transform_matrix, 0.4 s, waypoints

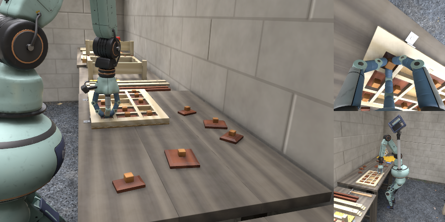R 212 228 34, -2 6 -100, 1 100 6, 15, tips 0 -14 143, 15 7 144, -15 7 144. Base. Camera 125 -785 388, 29 90 -32, 96 -29 4
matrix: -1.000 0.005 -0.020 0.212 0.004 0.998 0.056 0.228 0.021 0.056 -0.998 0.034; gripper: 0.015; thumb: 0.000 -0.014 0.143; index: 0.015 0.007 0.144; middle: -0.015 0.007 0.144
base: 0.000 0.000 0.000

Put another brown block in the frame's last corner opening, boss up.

matrix: -1.000 0.005 -0.021 0.212 0.004 0.998 0.056 0.228 0.021 0.055 -0.998 0.037; gripper: 0.016; thumb: 0.000 -0.016 0.143; index: 0.016 0.008 0.144; middle: -0.016 0.008 0.144
